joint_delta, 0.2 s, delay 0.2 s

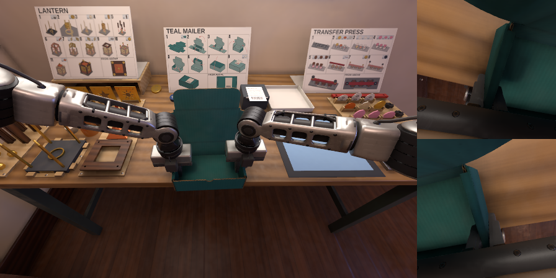R joints 69 27 -93 91 71 -78 61, 431 -85 847, 0 1 -100, 10 -99 -1, 9. L joints 87 30 -119 99 81 -60 78, 409 124 840, 1 0 -100, 10 -100 0, 9. Torso joints 464. Base. Head 3 48. Camera 115 4 1336, 67 4 -74, 5 -100 0

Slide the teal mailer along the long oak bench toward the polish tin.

R485490493474492515486491 L488495496485501507492496 T498 B500500500 E501500
